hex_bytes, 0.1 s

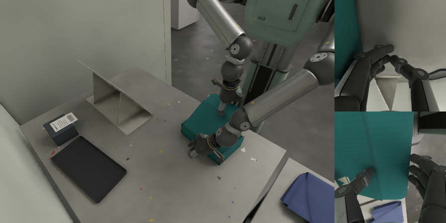R 261 607 617, 18 97 16, 74 -24 63, 68, tips 0 -42 145, 23 44 147, 0 44 147, -23 44 147. L 92 746 485, -45 84 29, -62 -6 -78, 0, tips 0 8 145, 23 -2 146, 0 -6 147, -23 -17 146. Base. Camera 1583, -2 71 71, 100 3 0

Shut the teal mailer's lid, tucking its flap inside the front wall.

80280380E892809802944800800800800800800800800800800800800800800800800800800FFF800800800800800800800800800800800800800800800
